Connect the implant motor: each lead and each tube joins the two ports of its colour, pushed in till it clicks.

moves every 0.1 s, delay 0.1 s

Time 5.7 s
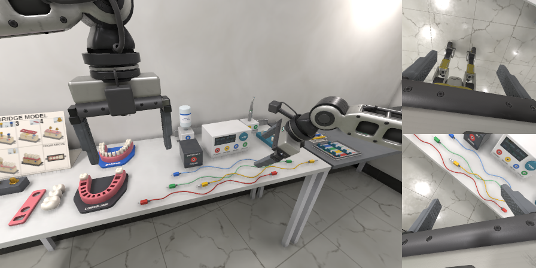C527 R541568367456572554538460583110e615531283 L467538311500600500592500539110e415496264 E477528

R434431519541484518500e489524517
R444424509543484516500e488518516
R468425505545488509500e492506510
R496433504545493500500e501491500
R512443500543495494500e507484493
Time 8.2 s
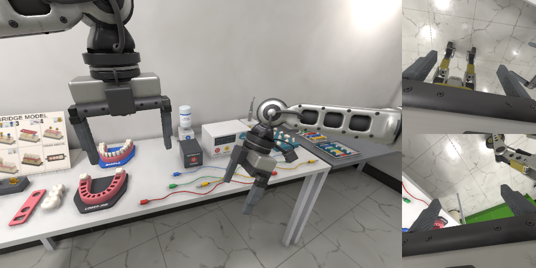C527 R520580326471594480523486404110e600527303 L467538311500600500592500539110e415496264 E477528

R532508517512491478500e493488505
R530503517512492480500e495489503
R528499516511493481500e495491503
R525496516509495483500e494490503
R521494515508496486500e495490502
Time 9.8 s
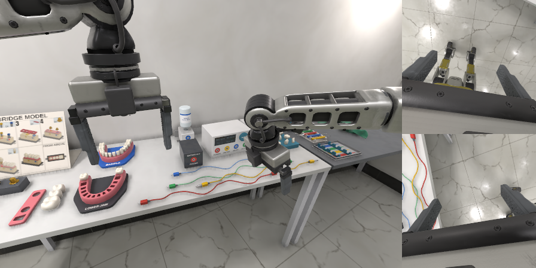C527 R546579342532594513539500408110e594517307 L467538311500600500592500539110e415496264 E477528

B500500481
B500500471
B500500461
R501500500 B500500451
L501500500 B500500443
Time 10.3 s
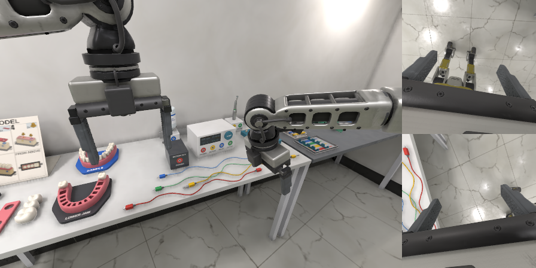C527 R546579342531594513539500408110e592517308 L467538312500600500592500539110e414496262 E478528

B500500436
R501500500 B500500431
B500500426
B500500423
L501500500 B500500422
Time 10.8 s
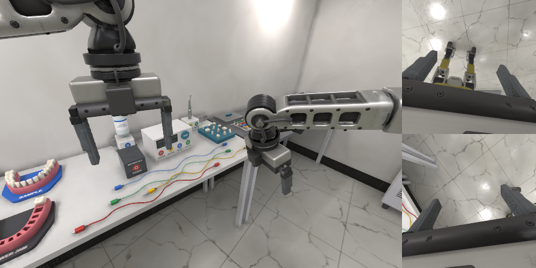C527 R546579342531594513539500408110e592517309 L467538312500600500592500539110e413496261 E477528

R500500499 B500500422
L500500500 B500500423
B500500426
B500500430
B500500435
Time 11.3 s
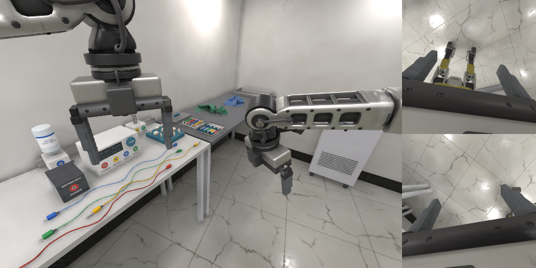C527 R546579342531594513539500408110e592517309 L468538312500600500592500539110e414496261 E477528

B500500442
B500500450
R499500500 L499500500 B500500459
B500500469
R499500501 B500500479
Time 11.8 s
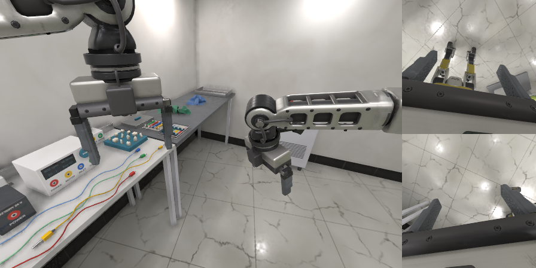C527 R546579342531594513539500408110e593517307 L467538312500600500592500539110e414496263 E477528

L499500500 B500500490
R499500500 B502500497
B508500500
R499500501 L499500500 B516500500
B524500500
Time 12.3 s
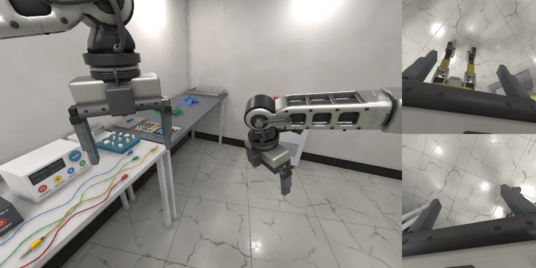C527 R545579342531594514539500408110e594517306 L467538312500600500592500539110e415496263 E477528

B531500500
B539500500
B545500500
B551500500
L500501501 B556500500
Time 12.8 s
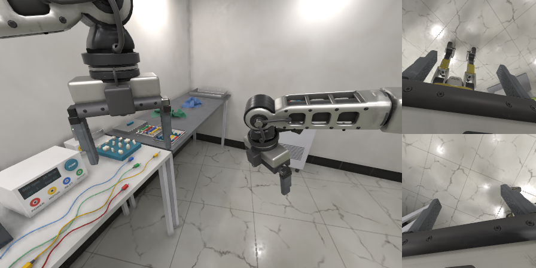C527 R545579342531594514539500408110e595517304 L467538311500600500592500539110e416496261 E477528

R500500500 B560500500
B564500499
B567500499
B569500500
B570500500
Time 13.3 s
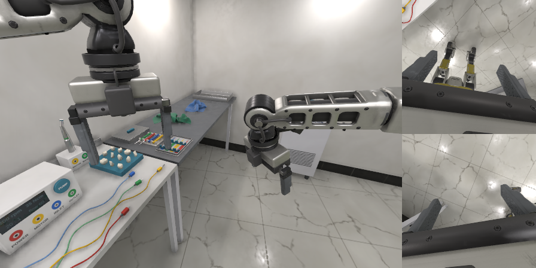C527 R545579342531594513539500408110e595517303 L467538312500600500592500539110e416496260 E477528

B570500500
B569500500
B568500500
B565500499
B562500499
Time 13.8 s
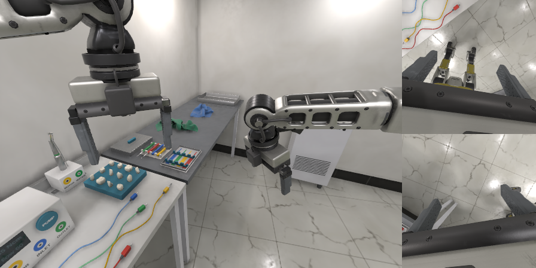C527 R545579342531594513539500408110e595517303 L467538311500600500592500539110e416496260 E477528

B558500500
B553500500
B547500500
B541500500
B534500500
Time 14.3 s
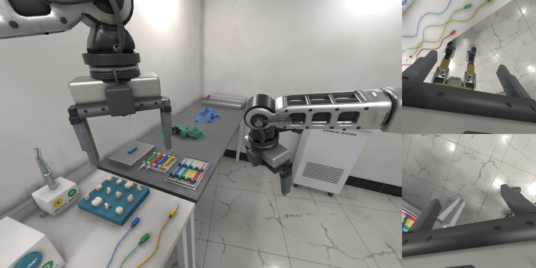C527 R546579342531594513539500408110e595517304 L467538311500600500592500539110e416496261 E478528

B527500500
B520500500
B512500500
hold
B500500506
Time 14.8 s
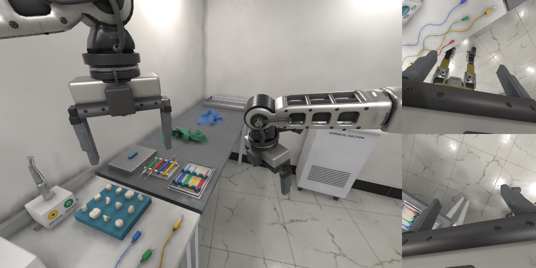C527 R546579342532594513539500408110e594517306 L467539311500600500592500539110e415496263 E478528

B499500517
B500500529
R498500501 B501500540
L498500500 B501500550
R499500500 B500500558
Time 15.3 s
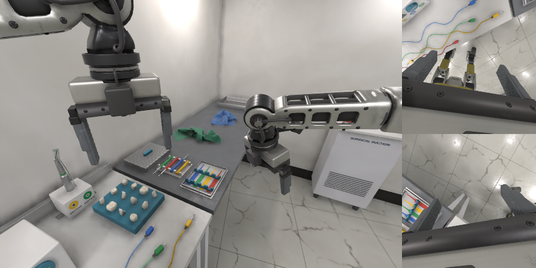C527 R545579342531594513539500408110e595517305 L467538311500600500592500539110e415496265 E477528

R499500500500499500500 B500500565
B500500571
B500500575
B500500577
B500500577
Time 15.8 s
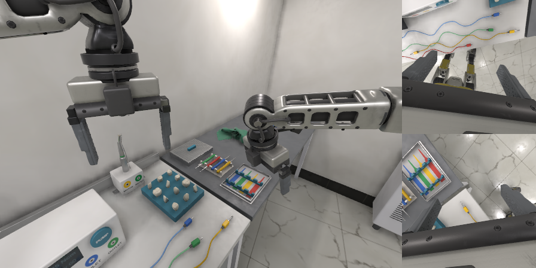C527 R545579342531594514540500408110e596517304 L467538311500600500592500539110e416496266 E477528

B500500576
B500500573
B500500568
B500500562
B500500554
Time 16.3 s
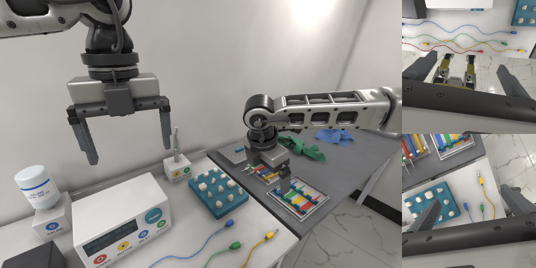C527 R545579342531594514540500408110e596517305 L467538311500600500592500539110e416496266 E477528

B500500545
B500500535
R501500500 L501500500 B500500524
B500500513
R502500499500501500500 L502500500
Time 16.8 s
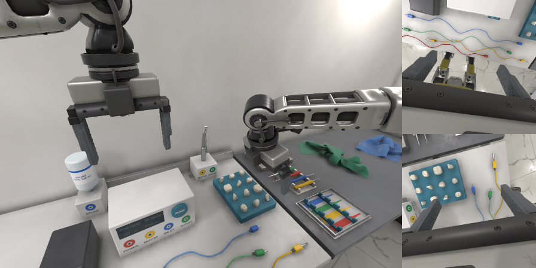C527 R545579342531594514540500408110e594517306 L467538311500600500592500539110e415496264 E478528

hold
hold
hold
hold
E508508
E531531
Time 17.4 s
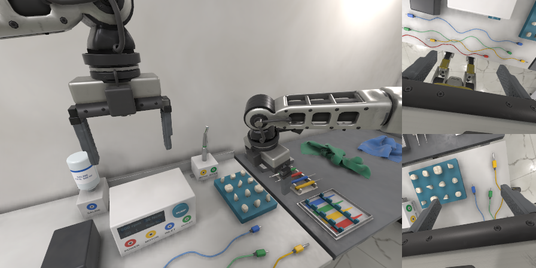C527 R546579342532594513539500408110e594517307 L467538312500600500592500539110e415496264 E478528

E559560
E578580
E578579
E556556
hold
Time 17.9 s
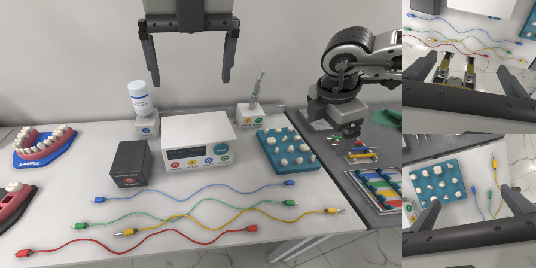C546 R580572325534594503507500400110e615510276 L496531321500600500600500508110e431489293 E496547

hold
hold
hold
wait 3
R500504500e500504500 L500504500e500504500
R500512500e500512500 L500512500e500512500
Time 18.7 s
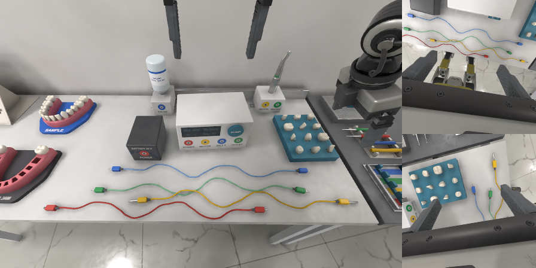C550 R586570320534594500501500400110e617508269 L502530322500600500600500501110e435488298 E500550

R500519500e500519500 L500519500e500519500
R500523500e500522500 L500523500e500522500
R500523500e500522500 L500524500e500523500
R500520500e500522500 L500520500e500522500
R500513500e500516500 L500513500e501515500
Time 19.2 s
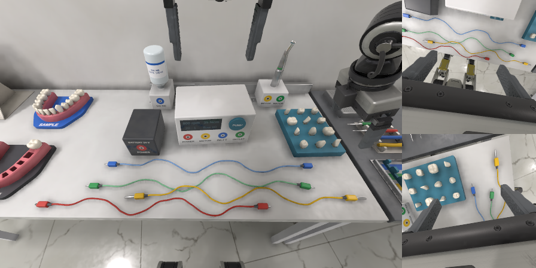C550 R586571320534594500500500400110e617508269 L502531322500600500600500501110e435488298 E500550

hold
hold
hold
hold
hold
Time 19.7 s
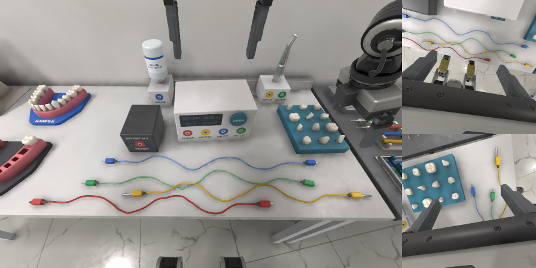C550 R586570320534594500501500400110e617509269 L502530322500600500600500501110e435488298 E500550

R500502500 L495505498500499500500
R500503500 L490510496501497500493
R499505500 L482517494501493500500
R499506500500500500494 L476522492502489500491
R499507500 L472525491503486501500
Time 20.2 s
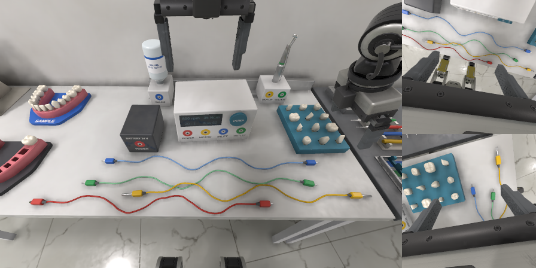C550 R586572320534594500500500400110e617509269 L497536320500600501600500508094e430489298 E500550

R499509500500500500491 L471526490503483501491
R499511500 L471527490502482501500
R499512500500500500491 L471527490503483501492
R499514500 L471527490503483501500e475504490
R499516500500500499489 L471526490503483501491
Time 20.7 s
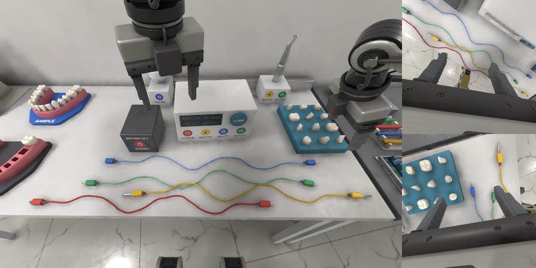C550 R586578320534594500500500400089e617510271 L481550314497600507592500539077e414493295 E500550

R499517500 L470526490503483501500
R499517500500499500488 L470526491503482500492
R498517500 L470527494503482500500
R498517500500500500488 L471527497503483501494
R498517500 L470527502503483501500
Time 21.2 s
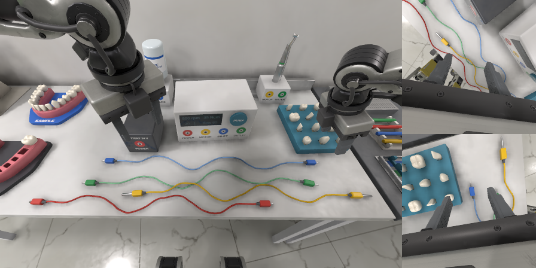C550 R585587320535594500501500400054e616513273 L464565310493599511574498567054e400497289 E500550

R499517500500500500491 L470526506503483501494e483511490
R499517500 L470527508503483501500
R499517500500500499493e497503506 L471527509503483501493
R499517500e496504507 L470527509503482501500
R499516500500499500495e498506504 L469526509503482501494
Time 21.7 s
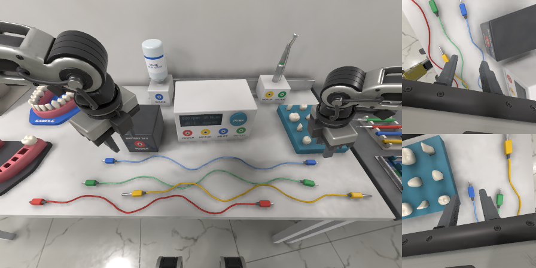C550 R584596320536593500501500400038e615516276 L448580313487598513548494587041e390505284 E500550

R499514500e499508502 L470526509504483501500
R499512500e498506503 L470527508504483501494
R499510500 L470527508503483501500
R500509500 L472527508503483501497e493510495
R500508500 L478528507503485501500e495512498
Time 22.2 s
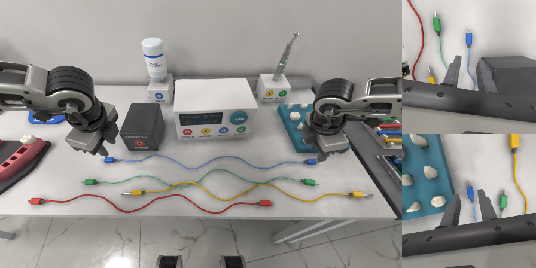C550 R584602320536593500502500400033e613518278 L431594318481597514517489598026e384513278 E500550

R500506500501500500497 L484527505502488501500e496518499
R500504500 L490522502502492501500e497517499
R500502500e500504500 L496514501501495500500
Re501504499 L500507501
L500502500500500500500
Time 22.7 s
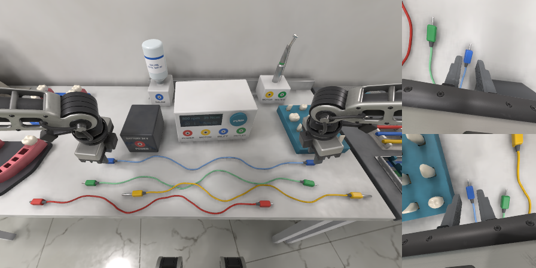C550 R584606320536593501502500400030e613520279 L425606320478597513500486599026e382521278 E500550

R500500500
hold
R500501500 L501501500
R501506500499501500500 L500505501
R502511499 L499510502
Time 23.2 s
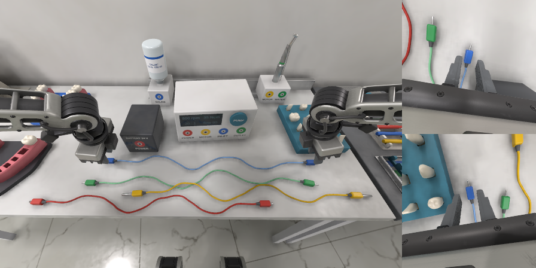C550 R584606320536593501502500400030e613520279 L425607320478597514500486599026e382521278 E500550

R501516499500501499500e499511503 L498515502
R501518500 L498516501
R501514500500501500500 L499513501
R500508500 L500508500
L500503500
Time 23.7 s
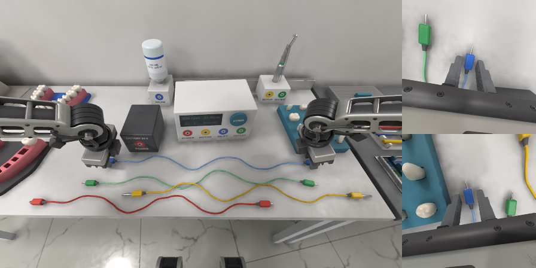C550 R585614320536593500500500400030e612525281 L424614320477597513500486599026e384524280 E500550

L500501500
R500500500500500500471 L500500500500500500474
hold
hold
L500501500
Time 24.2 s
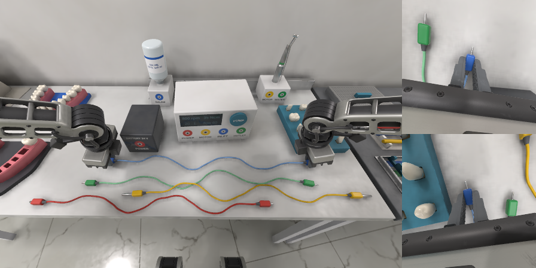C550 R585615320536593500500500400014e612525281 L424614320478596514500486599014e384525280 E500550

hold
hold
R500494500500499500500 L500493500500501500500
R500487500500497500500 L500485499500503500500
R500479500500494500500 L500473498500507500500
R499472501500490500500 L502465498499512501500
